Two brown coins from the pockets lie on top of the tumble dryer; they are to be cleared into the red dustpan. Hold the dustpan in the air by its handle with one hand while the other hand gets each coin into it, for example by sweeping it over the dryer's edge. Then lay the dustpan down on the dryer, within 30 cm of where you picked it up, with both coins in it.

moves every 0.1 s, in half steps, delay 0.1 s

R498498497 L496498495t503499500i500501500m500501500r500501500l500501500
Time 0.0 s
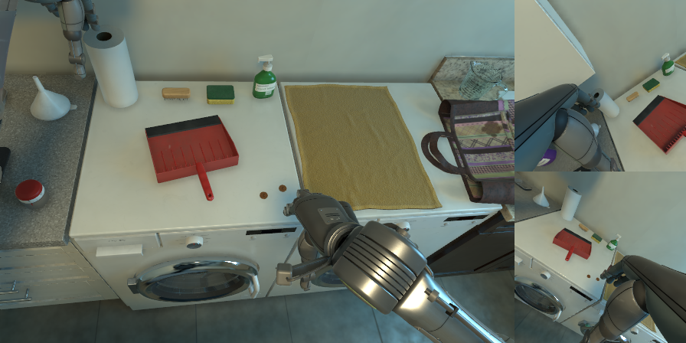C555 R536639308500600500488500599114t518487647i525624648m505625649r485625645l467623622e605624243 L435602384500600500512500401114t518513647i525376648m505376649r485375645l467377622e405611311

Lt498493501i501498499m500514501r500511502l499509505
Lt497488501i501514503r500514503l499510505
Lt497484501i503514503m500514500r500513502
Lt500484500i504515503m500514499r500508500l501508503
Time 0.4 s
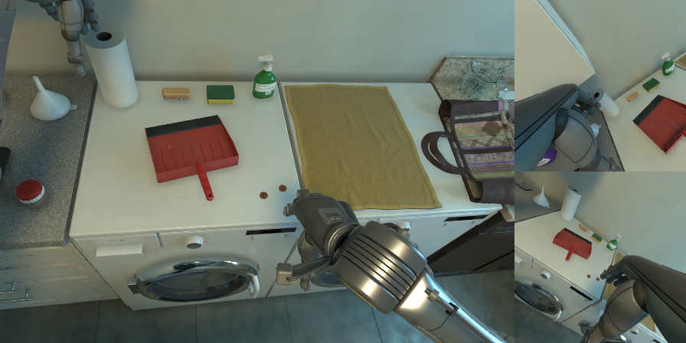C555 R536639308500600500488500599114t518487647i525624648m505625649r485625645l467623622e605625244 L435602384500600500512500401100t516503648i526383650m505388650r485386647l466387627e404611310

Lt502486500i504515502m500513499r500505499
Li502515501r500504499
Li500515501r500504499l500497499
Li499514500r500504499
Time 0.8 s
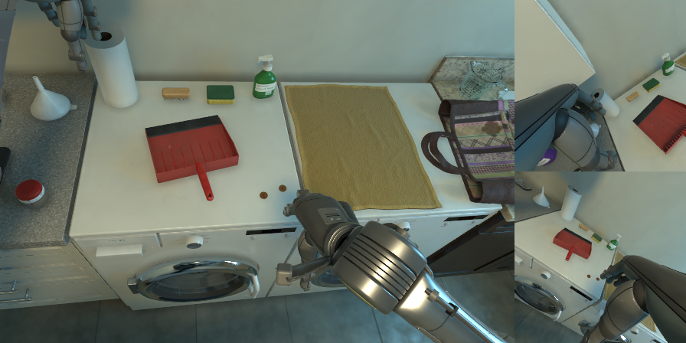C555 R536639308500600500488500599114t518487647i525624648m505625649r485625645l467623622e605625244 L435602383500600500512500401067t518488648i530403653m505402649r485394646l467395630e404611310

Li499514499r500504499
Li498514498r500503499l500499500
Li498514497
Li498514497l500501500
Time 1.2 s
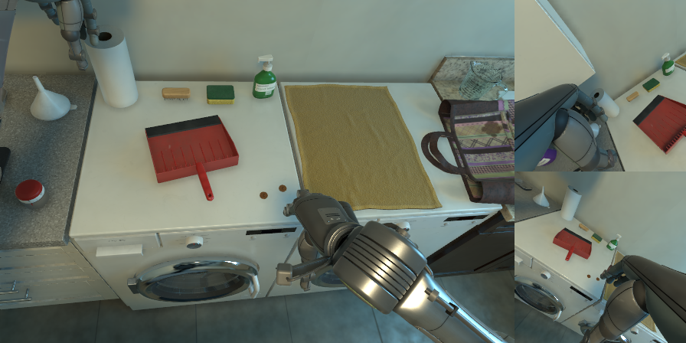C555 R536639308500600500488500599114t518487647i525624648m505625649r485625645l467623622e605625244 L435602383500600500512500401057t518487648i528420651m505402649r485399645l467392629e404611310

Li498514496
Li498513495
Li498513495
Li498513494
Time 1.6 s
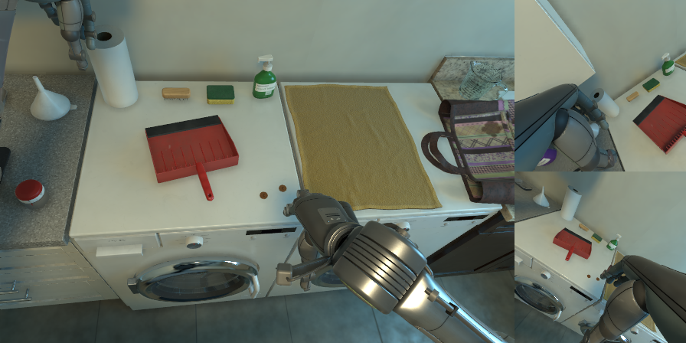C555 R536639308500600500488500599114t518487647i525624648m505625649r485625645l467623622e605625244 L435602384500600500512500401048t518486648i526438646m505402649r485399645l467393629e404611310

L497498492i498512493
Li499509494
Li500507495
Li500505495
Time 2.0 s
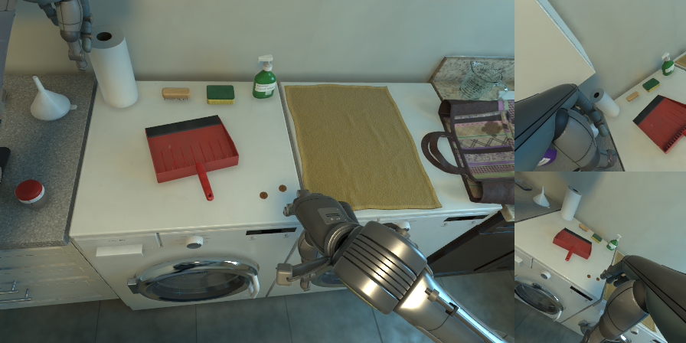C555 R536639308500600500488500599114t518487647i525624648m505625649r485625645l467623622e605625244 L435602383500600500512500401041t518486648i524452638m505402649r485399645l467393629e404611311

L496498495i500504496
Re498496494 Li500503496
Li500503496
Ri499500500m500494500r500499500 Li499502496
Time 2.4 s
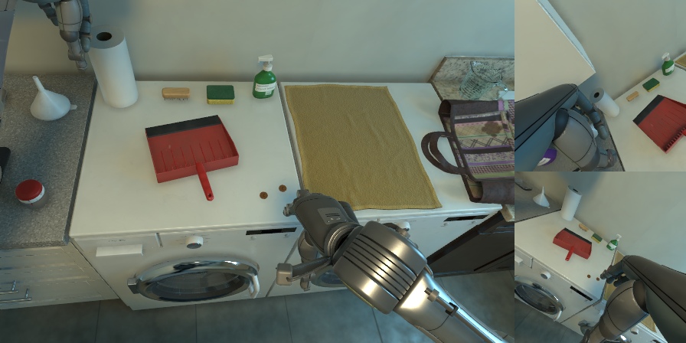C555 R536639308500600500488500599114t518487647i525624648m505625649r485625645l467623622e605625244 L434602383500600500512500401039t518486648i524458633m505402649r485399645l467393629e404611311

R496496498i497500500m500466495r500479501l500494503 Li499502496
Ri495500500m501437470r501444487l503463507e501502504 Li499502496
Ri494500499m502440449r503427452l508430486 Li500502496
Rm503465448r503449440l508433452 Li500502496
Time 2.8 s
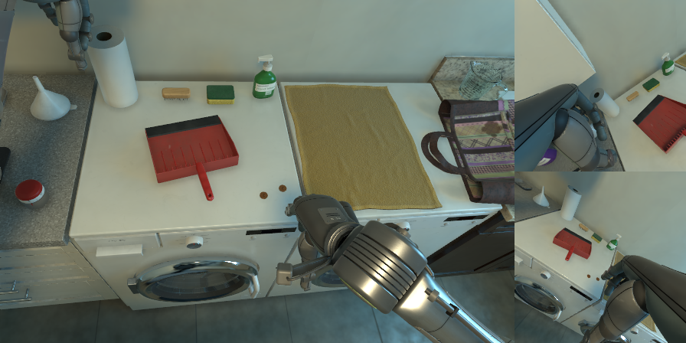C555 R536639308500600500488500599093t518487647i521623648m505573632r486583639l468599630e604624241 L434602383500600500512500401037t518486648i523461627m505402649r485399645l467393629e404611311

Ri498502499m502489469r502481451l504465446 Li500502496
Rl501493465 Li500502496
Rm500499496l501501490 Li500501496
R498498497r500500497l501500498 L496500495i500501496
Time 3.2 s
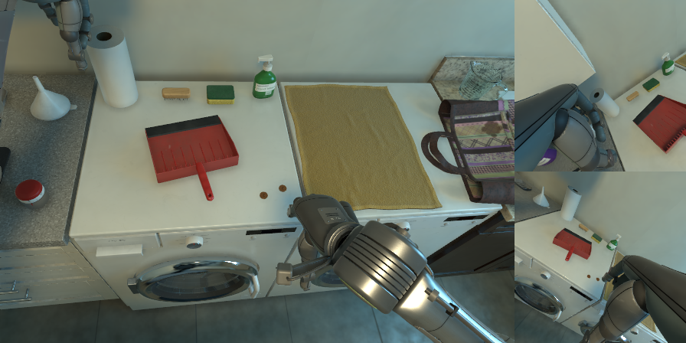C555 R536639308500600500488500599081t518487647i518621649m507552590r488548581l474546575e605624243 L434602383500600500512500401036t518486648i523463622m505402649r485399645l467393629e404611311

R498506497m500500499l501500498e502512506 L496508495i500501496e502508499
R498522497e501528504 L498524497i500501496e503524498
R496540498l500500498e501548512 L498542497i500501496e503540498
R499550498e504562522 L498550497i500501496e503550500
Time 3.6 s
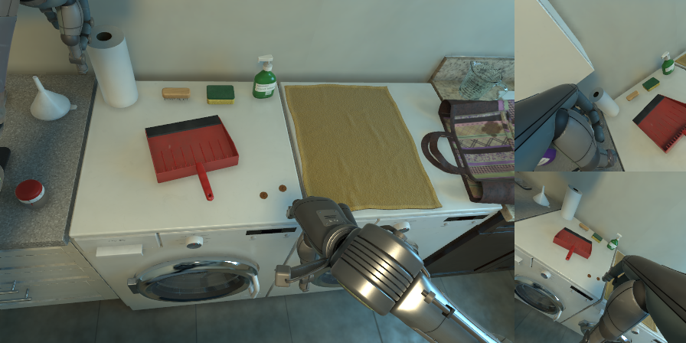C555 R536641308500600500488500599082t518487647i518621649m507552588r488548579l475546573e605626243 L434605383500600500512500401035t518486648i523464617m505402649r485399645l467393629e404613311

R499550498l500500499e502556509 L498548497i500501496e503548498
R499538498e498538494 L498538497i500500496e504536495
Re497518490 Li500500496
Li500500496
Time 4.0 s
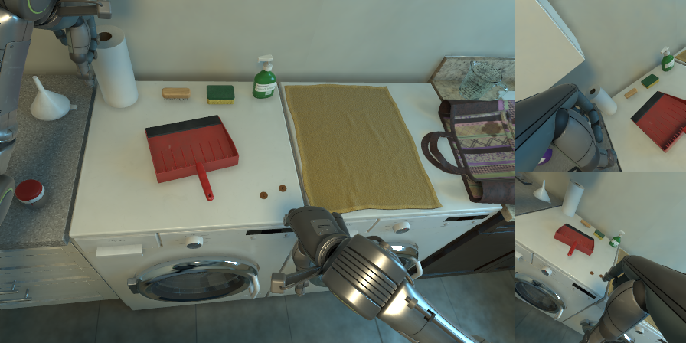C555 R536650308500600500488500599082t518487647i518621649m507552588r488548579l475546572e605635244 L434613383500600500512500401035t518486648i523465611m505402649r485399645l467393629e404622311

Li500500496
Li500500496
Li500500496
Li500500496
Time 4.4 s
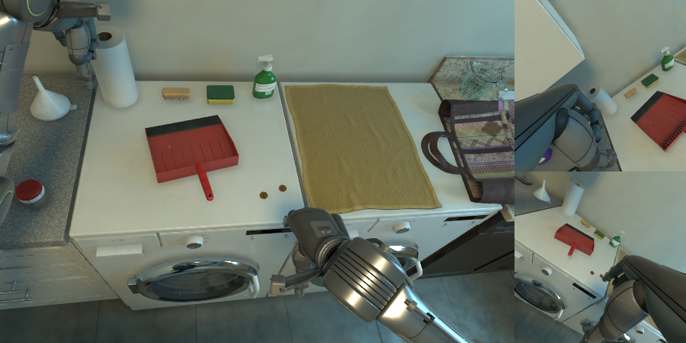C555 R536650308500600500488500599082t518487647i518621649m507552588r488548579l475546572e605636243 L434613383500600500512500401035t518486648i523465606m505402649r485399645l467393629e404623311

Li500500496
L498498494i500499496
Li500499496
Li500499496
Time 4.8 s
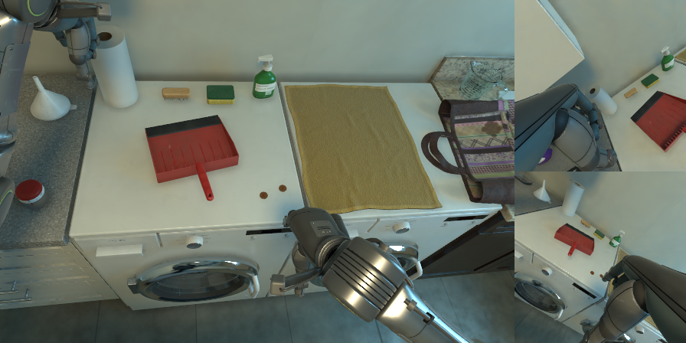C555 R536650308500600500488500599082t518487647i518621649m507552588r488548579l475546572e605636243 L434613383500600500512500401035t518486648i523464600m505402649r485399645l467393629e404623311

Li500499496
Li500499496
Li500499496
Li500499496
Li500499496
Li500499496
Li500498497
Li500498497
Li500498497
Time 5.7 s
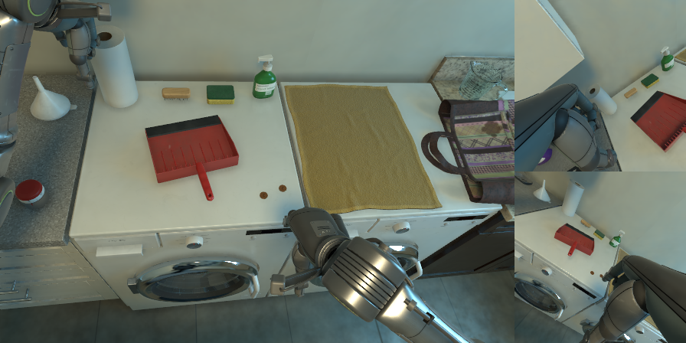C555 R536650308500600500488500599082t518487647i518621649m507552588r488548579l475546572e605636243 L434614383500600500512500401037t518486648i523461589m505402649r485399645l467393629e404623311

Li500498497
Li500498497
Li501498497
Li501498497
Li501498497
Li500498497
Li500498497
Li500498497
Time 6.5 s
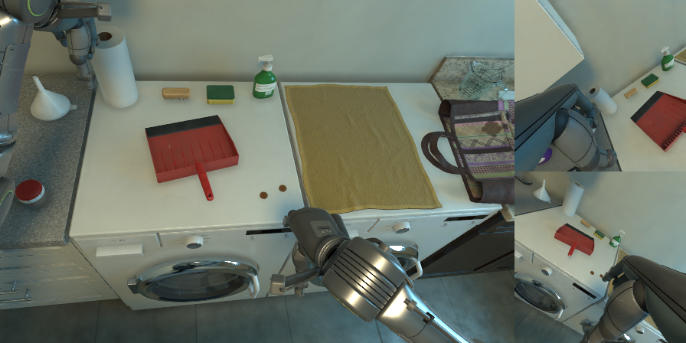C555 R536650308500600500488500599082t518487647i518621649m507552588r488548579l475546572e605636243 L434614383500600500512500401040t518486648i524455581m505402649r485399645l467393629e404623311

R497498502 Li500498497
R497502515501496502500 Li500497498
R497506532502492503500 Li500497498
R499512554504488505500e512540561 Li501497498
R501520573504486505500e507542555
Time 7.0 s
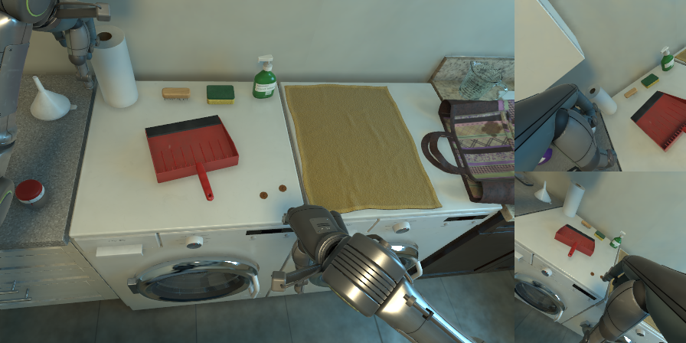C555 R536651310499600500486500599082t518487647i518621649m507552588r488548579l475546572e605637245 L434613383500600500512500401042t518486648i524452577m505402649r485399645l467393629e404623311

R504528586506486505500e510546561
R504536596508484507500e510560568
R507546606511484507500e510570571
R510558611511486507500e507580568
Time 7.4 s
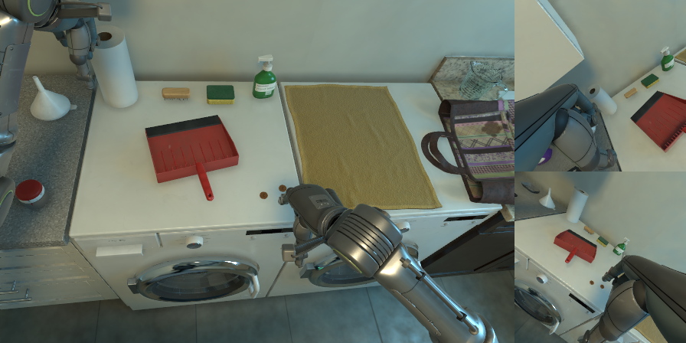C555 R537656325495600503477496597082t518487647i518621649m507552588r488548579l475546572e607644255 L434613383500600500512500401042t518486648i525450576m505402649r485399645l467393629e404623311

R516568612511488507500e506586563
R518574605511490507500e505588555
R521578595509490505500
R521578582510492503500
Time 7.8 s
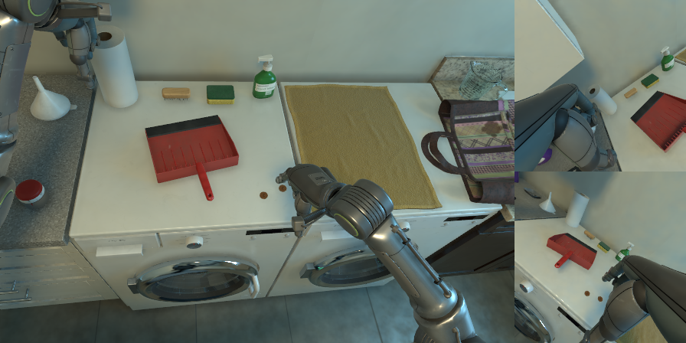C555 R540667345490599507469491595082t518487647i518621649m507552588r488548579l475546572e608659267 L435614383500600500512500401042t518486648i525450576m505402649r485399645l467393629e404623311

R521572570510496503500
R518560552508498501500
R513546536
R508526519
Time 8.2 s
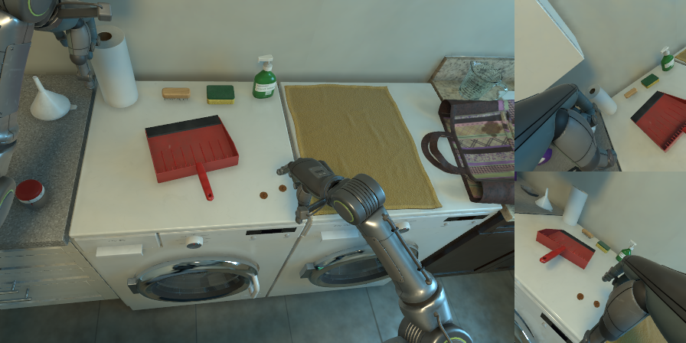C555 R544680359487599510466486593082t518487647i518621649m507552588r488548579l475546572e608671272 L435614383500600500512500401042t518486648i525450576m505402649r485399645l467393629e404623311

R502512509
hold
hold
hold
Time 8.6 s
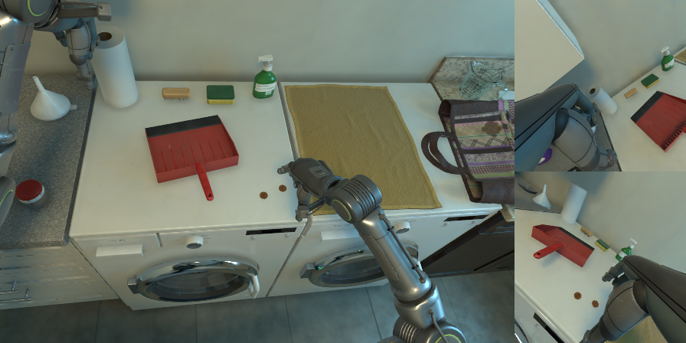C555 R545684362488599512466485593082t518487647i518621649m507552588r488548579l475546572e608675273 L434613383500600500512500401042t518486648i525450576m505402649r485399645l467393629e404623311

hold
hold
R499496496
R498494494
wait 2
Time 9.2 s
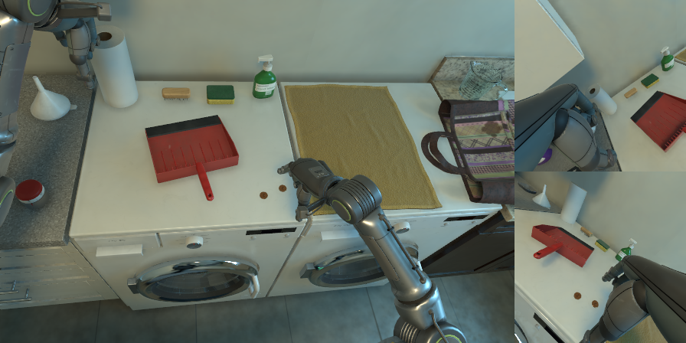C555 R545684362488599512466485593082t518487647i518621649m507552588r488548579l475546572e608675273 L434613383500600500512500401042t518486648i525450576m505402649r485399645l467393629e404623311

hold
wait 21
R500498510499496498500t500506501i500497500 L500504500502504499500
R501500524496492495500t500509501i500494500 L504512502502510499500
R503504546494488492500t500511501i500492500 L510524510503516498500
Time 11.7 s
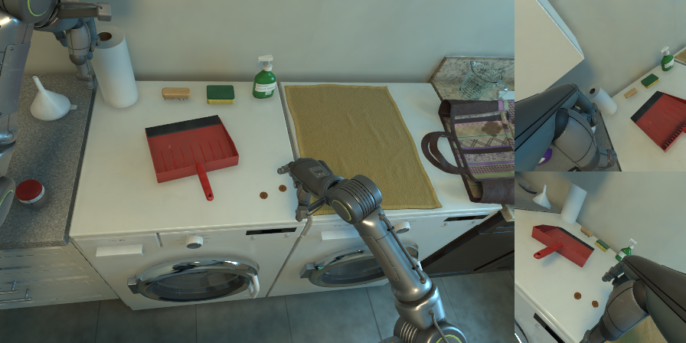C555 R545684362488599512465485592080t518488647i518620649m507552588r488548579l475546572e608675274 L435614383500600500512500401042t518486648i525450576m505402649r485399645l467393629e404623311

R504506563490484487500t500511500i500492499 L516532518502522496500
R505506578489480486500t500511500i500491500 L523542523504530495500
R503506582489478483500t500511500i500490500 L528550526504538495500
R501506570491480485500t500509498i500489496 L532556528504542492500
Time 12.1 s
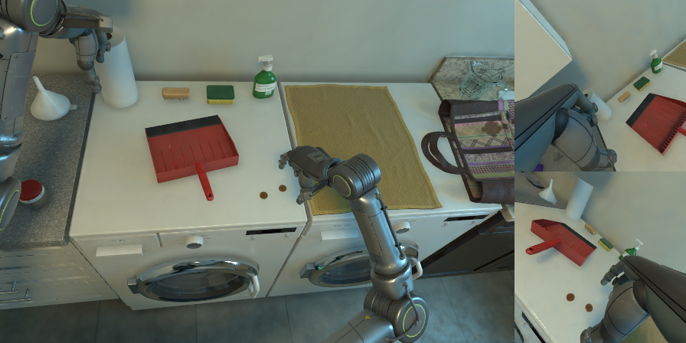C555 R546685372492600506456491590059t518503648i518609649m507552588r488548579l475546572e598688293 L438619386502600502499502400042t518486648i525450576m505402649r485399645l467393629e402629315

R499504551493486488500t500510491i500489490 L533558530504544492500
R499500528495492491500t500511485i500490485 L535558529504544492500
Rt501510482i501491484 L535558529505544494500
Rt500504490i500497492 L535558529507544492500
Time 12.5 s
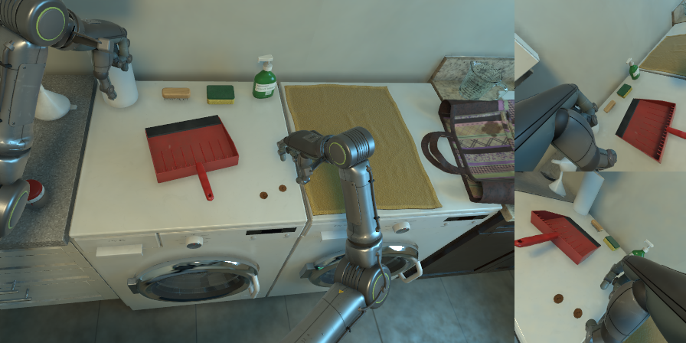C555 R547686383499600500447499585037t518517640i518593639m507552588r488548579l475546572e586692308 L444629393506600503473504404042t518486648i525450576m505402649r485399645l467393629e400639319

Rt500504494i500499497 L535560531505544491500
Rt500502498i500499499 L535560531505544491500
L533560530504544492500
L535560519507544492500
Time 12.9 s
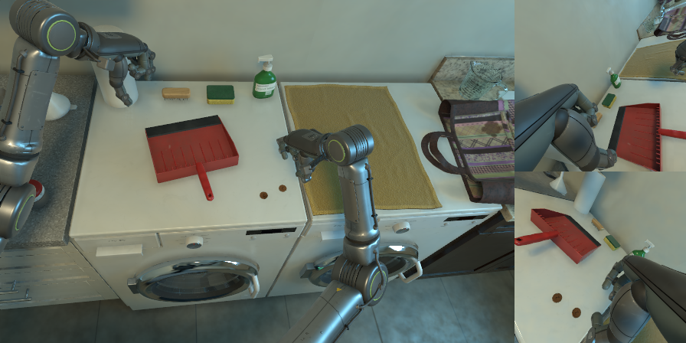C555 R547686383500600500447500585028t519524628i519589631m507552588r488548579l475546572e585692309 L451640398511599503448509415042t518486648i525450576m505402649r485399645l467393629e399646322

L536560505507544492500
L539560488507544492500
L540560474505544491500
L542562460505544491500
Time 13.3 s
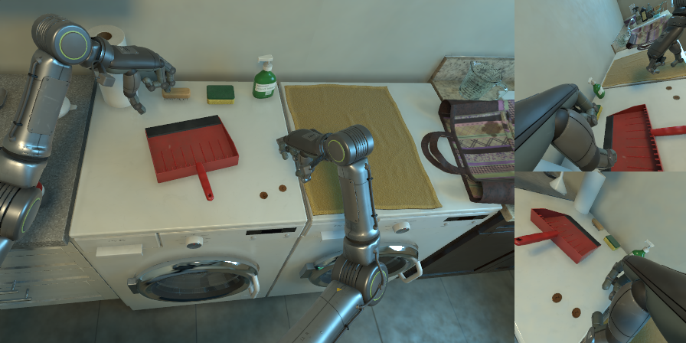C555 R547686383500600500447500585027t519524628i519588630m507552588r488548579l475546572e585692309 L458651401516599503427514433042t518486648i525450576m505402649r485399645l467393629e399652323

L543562454504544492500
L545562450504544492500
L545560450504544492500
L543560448504544492500
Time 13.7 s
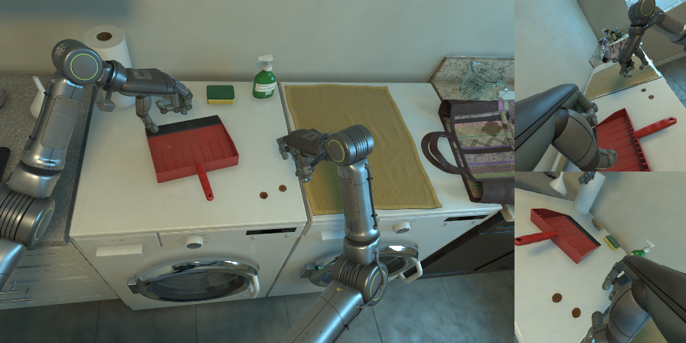C555 R547686383500600500447500585027t519524628i519588630m507552588r488548579l475546572e585692309 L467662394521598501413519455042t518486648i525450576m505402649r485399645l467393629e400665325

L543560448505544494500
L545562450505544494500
L545562450504544492500
L543564454504542492500
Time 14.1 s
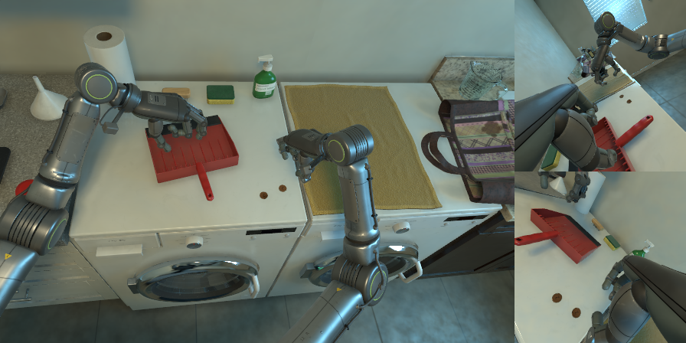C555 R547686383500600500447500585027t519524628i519588630m507552588r488548579l475546572e585692309 L475673385525597498405524481042t518486648i525450576m505402649r485399645l467393629e403676325

L540566456502538493500
L533562464504530495500
L528558471502522496500
L518546481
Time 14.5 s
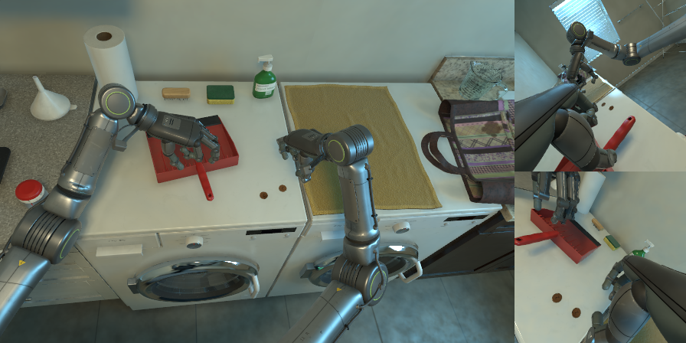C555 R547686383500600500447500585027t519524628i519588630m507552588r488548579l475546572e585692309 L483685378528596494404528504042t518486648i525450576m505402649r485399645l467393629e408684324

L511534489
L504518495500502500500
hold
hold
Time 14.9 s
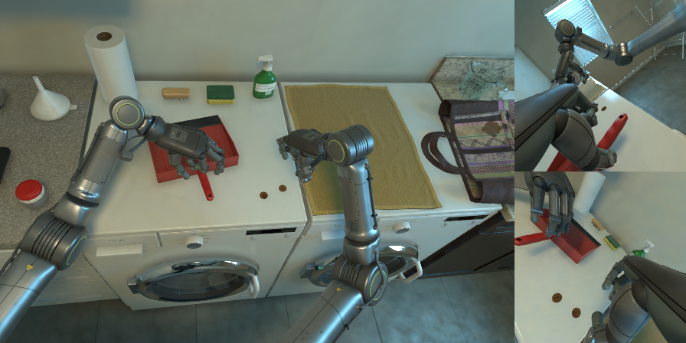C555 R547686383500600500447500585027t519524628i519588630m507552588r488548579l475546572e585692309 L486692376529596493405529510042t518486648i525450576m505402649r485399645l467393629e410689323

L499498496
hold
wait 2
L500506497
L504516495
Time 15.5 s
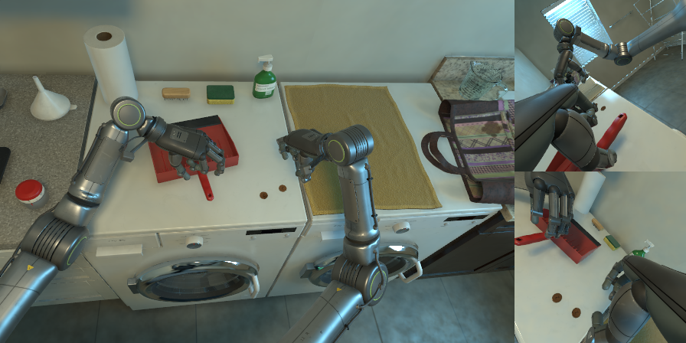C555 R547686383500600500447500585027t519524628i519588630m507552588r488548579l475546572e585692309 L486692376529596493405529510042t518486648i525450576m505402649r485399645l467393629e410689323

L511532494
R498498497 L515546493
L515552493
L512552493
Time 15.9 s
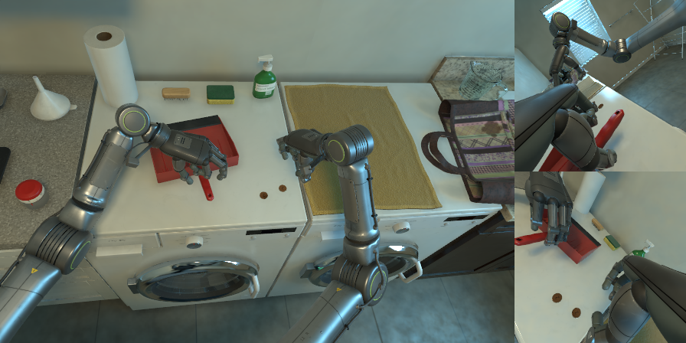C555 R547686383500600500447500585027t519524628i519588630m507552588r488548579l475546572e585692309 L488699376529596493405529510042t518486648i525450576m505402649r485399645l467393629e412692322

L511540494
L508528494
L504514495
hold
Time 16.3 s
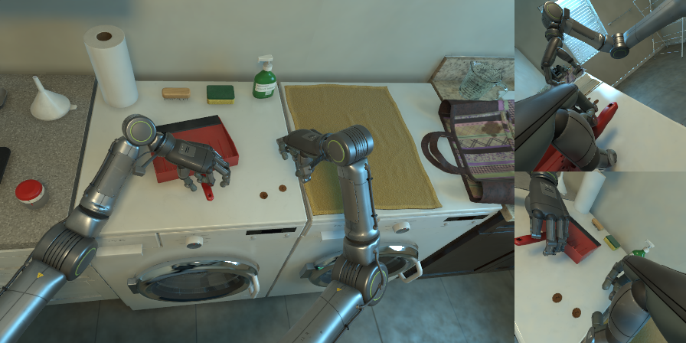C555 R547686383500600500447500585027t519524628i519588630m507552588r488548579l475546572e585692309 L490706375529596493405529510042t518486648i525450576m505402649r485399645l467393629e413698320

hold
Lt500500499
hold
Lt500498499m500509500r500509500l498501500
Lt500498500m499506502r498509501l498512503
Lm499513497r498508501l498513503
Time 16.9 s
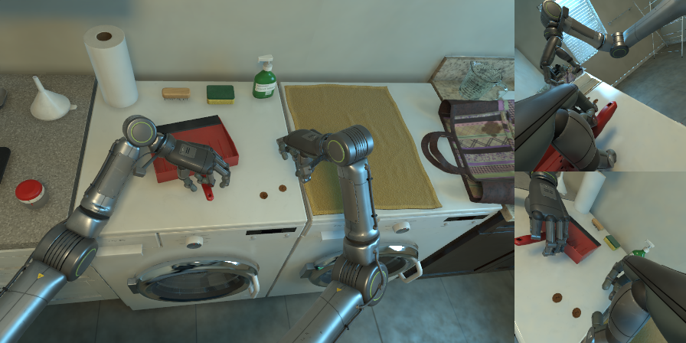C555 R547686383500600500447500585027t519524628i519588630m507552588r488548579l475546572e585692309 L490706375528596493405529510039t518486647i525450576m505407649r485403645l466394630e414698320

Lt499486501m500513496r499508501l498513502
Lt495482501m501513496r500509500l499511501
Lt494484500m501513495r501509500l500509500
Lt498492500m501512495r501509500l501508500
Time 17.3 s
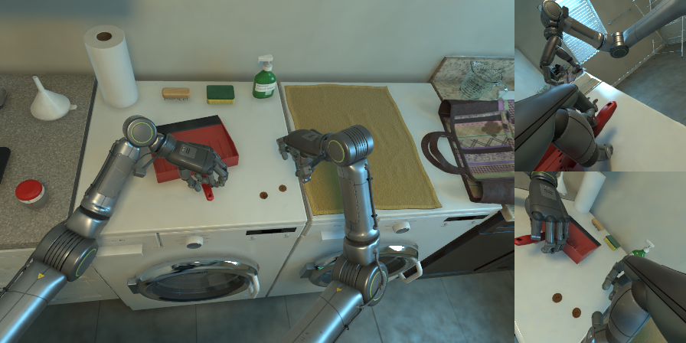C555 R547686383500600500447500585027t519524628i519588630m507552588r488548579l475546572e585692309 L490707375528596493405529510018t515472648i525450576m505422646r484414646l464411633e414699320

Lt502498500m500512494r501509499l501506499
Lm500511494r501509499l501505499
Lt502500500m500511493l501504499
Lt501500500m501511493l502504499
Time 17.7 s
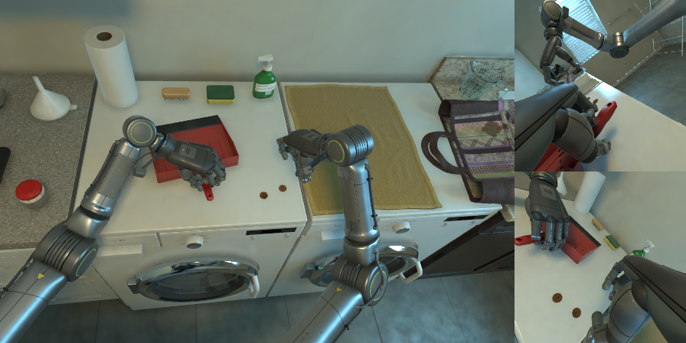C555 R547686383500600500447500585027t519524628i519588630m507552588r488548579l475546572e585692309 L490707375529596493405529510006t515467648i525450576m505437638r485425645l465420632e414699320

Lt501500500m501510492l502504499
Lt501496500m500510492l501504499
Lt501494500m500510492
Lt499493499m500509491
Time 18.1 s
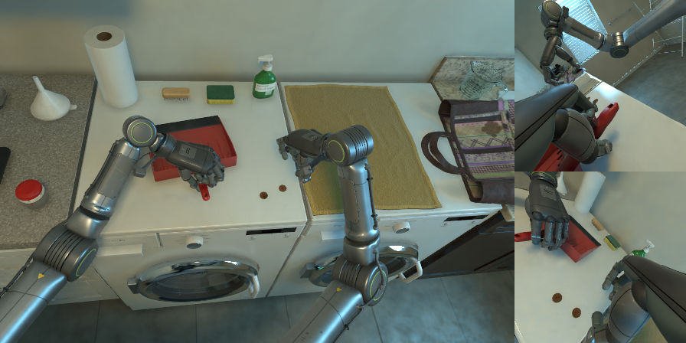C555 R547686383500600500447500585027t519524628i519588630m507552588r488548579l475546572e585692309 L490707375529596493405529510004t517470649i525450576m506445632r485427645l467424630e413699320

Lt498493499m500509492
L498496497t496492498i499500499m501509491
L498494497t495492498
hold
hold
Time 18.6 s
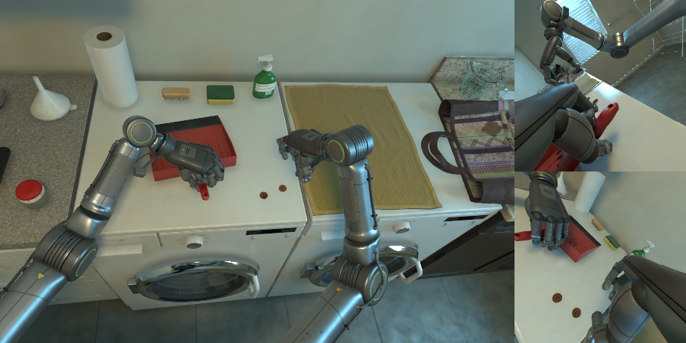C555 R547686383500600500447500585027t519524628i519588630m507552588r488548579l475546572e585692309 L490707375529596493405529510004t517470649i524450575m506446631r485427645l467425630e413699320

hold
Lt500502500i501500501m499493506r500492500l501491500
Lt501504500i501500502m499490507r501493500l500487501
Lt501504500i502501503m499489507r501492500l501487500
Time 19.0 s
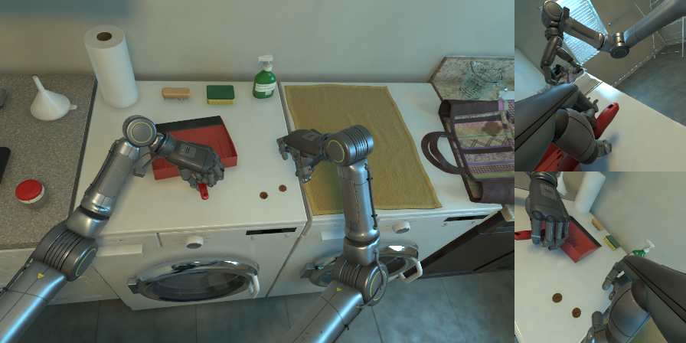C555 R547686383500600500447500585027t519524628i519588630m507552588r488548579l475546572e585692309 L490706375529596493405529510005t516471649i524450575m506445632r485426645l467423630e413699320

Li500500501m499489507r500491500l502488500
Lt501498499i500500499m500488506r499491500l502491499
Lt501496500m500488506r499491500l501493500
Lt501495500m500487505r500494500l500495500
